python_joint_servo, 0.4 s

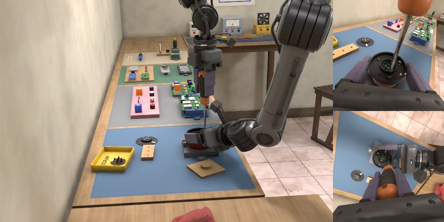R joints 64 1 -102 86 -77 -26 143, 334 55 204, 1 -1 -100, -54 84 -1, 33. L joints 28 26 -116 58 42 21 -124, 343 37 57, 43 -85 -32, -89 -45 0, 81. Torso joints 669. Base. Camera 505 1181 544, -5 -94 -33, -100 6 -4
right.servo_j([1.117, 0.014, -1.774, 1.508, -1.337, -0.448, 2.492])
right.gripper.move(0.033)
left.servo_j([0.485, 0.446, -2.022, 1.016, 0.741, 0.358, -2.165])
left.gripper.move(0.081)
torso.move(0.669)
base.move(0.000, 0.000, 0.000)

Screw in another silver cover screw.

right.servo_j([1.149, 0.027, -1.803, 1.543, -1.294, -0.414, 2.491])
right.gripper.move(0.020)
left.servo_j([0.484, 0.444, -2.020, 1.010, 0.742, 0.362, -2.163])
left.gripper.move(0.072)
